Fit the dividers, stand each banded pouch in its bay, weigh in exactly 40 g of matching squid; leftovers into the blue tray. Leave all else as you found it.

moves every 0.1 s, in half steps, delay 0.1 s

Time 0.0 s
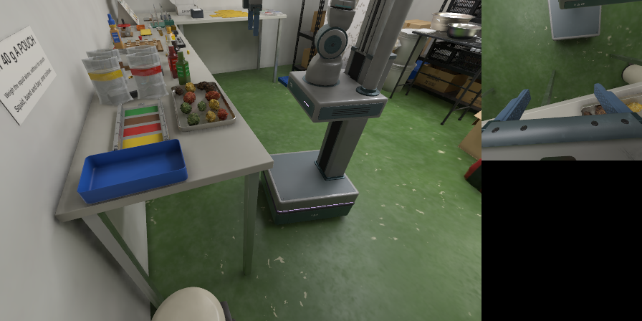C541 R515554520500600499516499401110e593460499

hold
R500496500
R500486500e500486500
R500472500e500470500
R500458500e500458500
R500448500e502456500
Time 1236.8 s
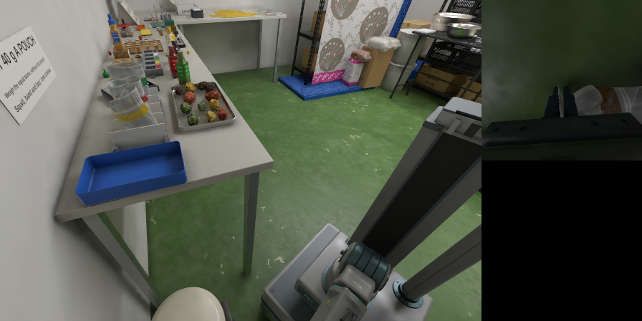C541 R477804234499600501430500429006e528675252

R532452509500476498500
R530450513500476500500
R530448513500476500500
R530448515500476500500
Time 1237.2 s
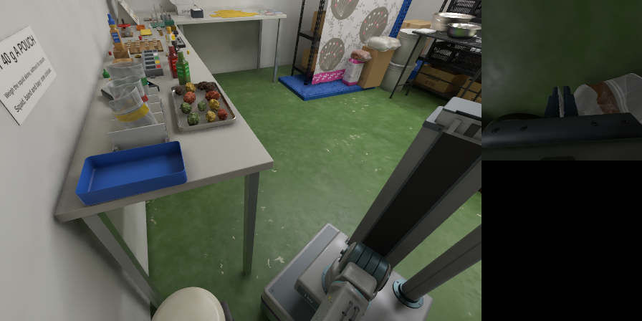C541 R483795236500600500443500418006e527662252

R530450513500476500500
R530450515502476500500
R530450513502476498500
R530448515500476498500
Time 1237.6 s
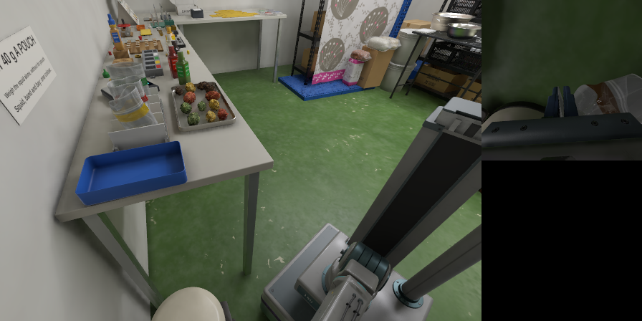C541 R489784239499600500458500409006e528648254

R528448517500476500500
R528448517500476500500
R528450515500476500500
R523448519500478500500
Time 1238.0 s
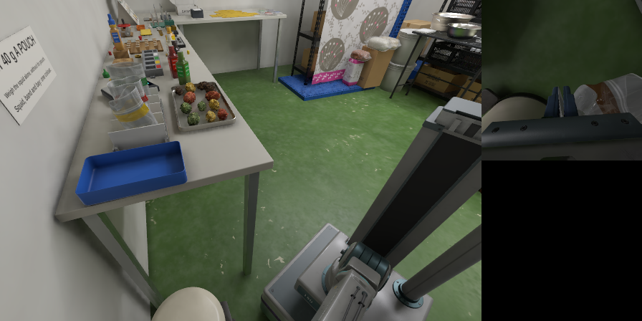C541 R496774242500600500474500403006e530636257

R525444521502484500500
R527440525502488500500
R527438527500490498500
R525438529500490498500
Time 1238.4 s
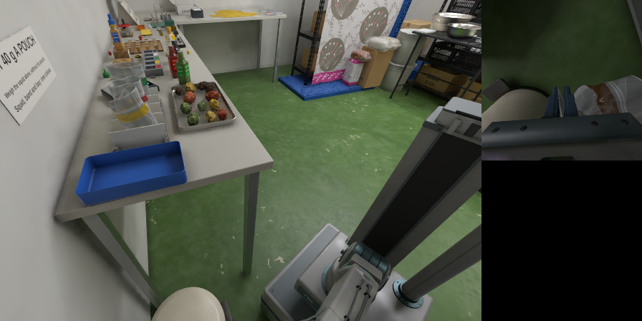C541 R501762246499600500486500401006e534624261

R523438529500492500500
R523438529500492500500
R523438531500490500500
R523440531500490500500
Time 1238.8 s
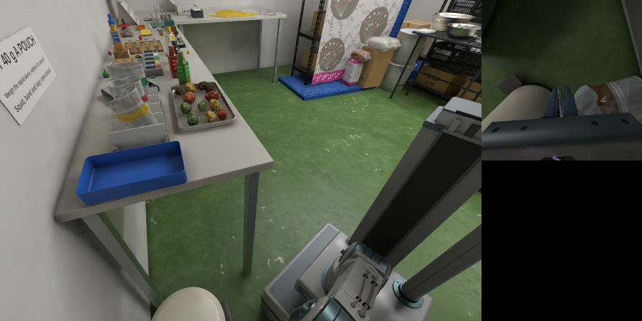C541 R506750252499600500493500400006e539611267

R523440531502492500500
R523438531502492498500
R523436529500490498500
R521438531500490500500
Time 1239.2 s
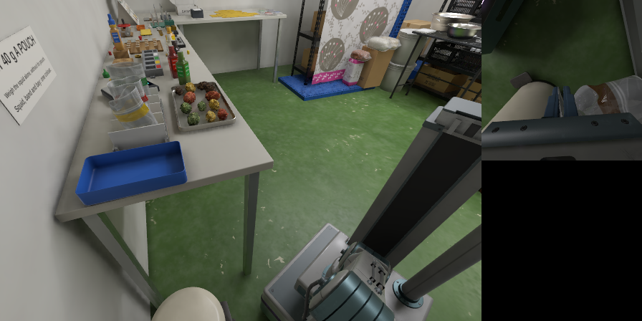C541 R511737258500600500499500400006e546600274

R523440531500490500500
R525438529502492500500
R525436529502492500500
R525438527500492500500
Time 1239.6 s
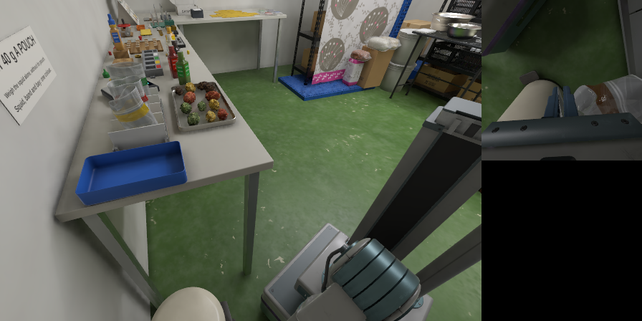C541 R516725264500600500506500400006e555590283

R525438527500492500500
R525438527
R527436523502496500500
R527436523500496498500
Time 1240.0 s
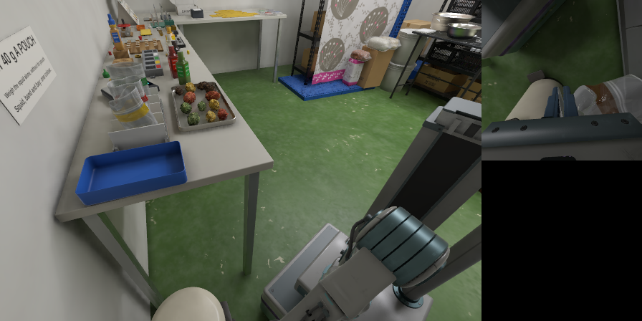C541 R521712270499600500511500401006e567581292

R527436521500494498497
R527436523500494500500
R527436521502496500506
R524450517502496500500
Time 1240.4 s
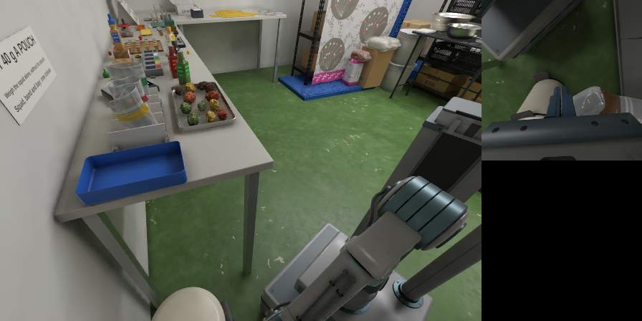C541 R526700274500600500514500401001e578576304

hold
R504496502500500500497
hold
R500500500500500500506
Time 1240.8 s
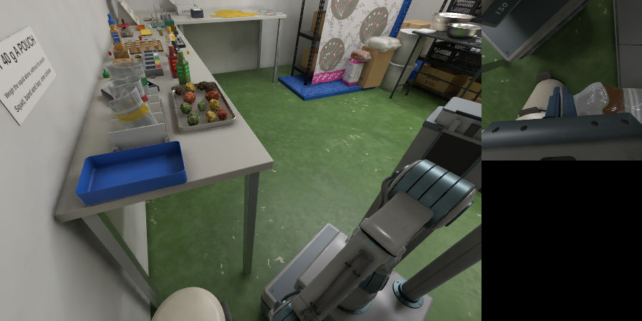C541 R529693276499600500516500401001e584574310

hold
hold
R500500500500500500497
hold
